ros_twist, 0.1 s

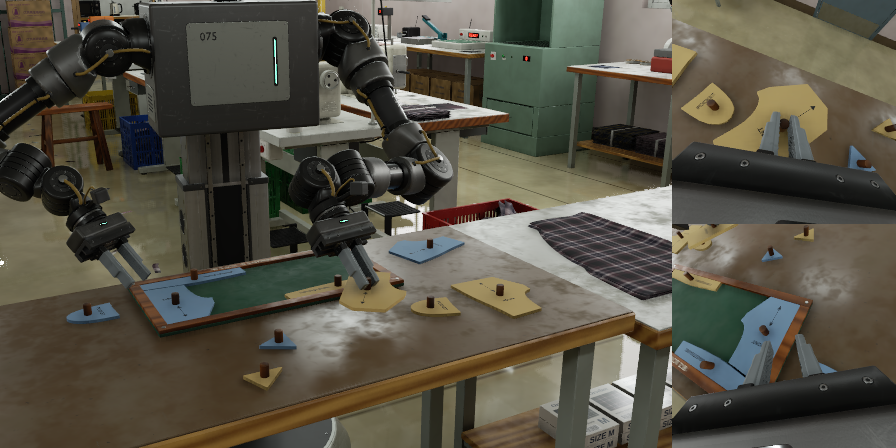R 410 -275 69, 55 50 -67, 67 -74 0, 32. L 607 89 80, 71 21 -67, 29 -96 0, 13. Camera 1723 -382 563, -89 33 -30, 35 94 -1

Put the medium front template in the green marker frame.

right_twist: {linear: {x: -0.020, y: -0.071, z: 0.000}, angular: {x: -0.03, y: -0.01, z: -0.74}}
right_gripper: {position: 0.032}
left_twist: {linear: {x: -0.051, y: 0.004, z: -0.005}, angular: {x: 0.01, y: 0.01, z: -0.72}}
left_gripper: {position: 0.000}
